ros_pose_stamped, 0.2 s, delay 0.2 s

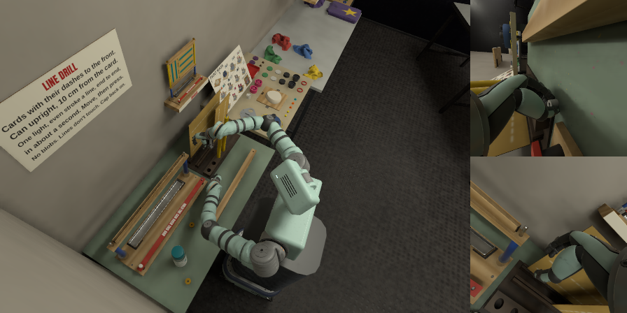R 581 -214 287, 3 10 -99, 100 -9 2, 38, tips 12 14 104, 17 65 105, 3 65 105. L 477 -184 14, 55 -15 -82, 26 97 -1, 11, tips 14 -29 104, 17 -54 105, 3 -52 105. Base. Camera 177 517 1481, 14 -53 -84, -91 -40 10
right_pose: {position: {x: 0.5807, y: -0.2144, z: 0.2867}, orientation: {x: -0.738, y: -0.672, z: -0.046, w: 0.027}}
right_gripper: {position: 0.0377}
right_thumb: {thumb_x: 0.0122, thumb_y: 0.0144, thumb_z: 0.1044}
right_index: {index_x: 0.0173, index_y: 0.0646, index_z: 0.1053}
right_middle: {middle_x: 0.0031, middle_y: 0.0649, middle_z: 0.1055}
left_pose: {position: {x: 0.4765, y: -0.1839, z: 0.0139}, orientation: {x: 0.122, y: 0.946, z: -0.042, w: 0.298}}
left_gripper: {position: 0.0111}
left_thumb: {thumb_x: 0.0136, thumb_y: -0.0290, thumb_z: 0.1038}
left_index: {index_x: 0.0174, index_y: -0.0536, index_z: 0.1047}
left_middle: {middle_x: 0.0030, middle_y: -0.0517, middle_z: 0.1050}
base: {forward: 0.0000, left: 0.0000, turn_left: 0.000}

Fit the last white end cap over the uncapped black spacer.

right_pose: {position: {x: 0.5810, y: -0.2145, z: 0.2865}, orientation: {x: -0.738, y: -0.672, z: -0.046, w: 0.027}}
right_thumb: {thumb_x: 0.0123, thumb_y: 0.0143, thumb_z: 0.1044}
right_index: {index_x: 0.0173, index_y: 0.0639, index_z: 0.1052}
right_middle: {middle_x: 0.0032, middle_y: 0.0652, middle_z: 0.1054}
left_pose: {position: {x: 0.4739, y: -0.1822, z: 0.0221}, orientation: {x: 0.122, y: 0.946, z: -0.040, w: 0.298}}
left_gripper: {position: 0.0000}
left_thumb: {thumb_x: 0.0125, thumb_y: -0.0316, thumb_z: 0.1029}
left_index: {index_x: 0.0174, index_y: -0.0509, index_z: 0.1039}
left_middle: {middle_x: 0.0036, middle_y: -0.0487, middle_z: 0.1041}
base: {forward: -0.0001, left: 0.0001, turn_left: 0.000}
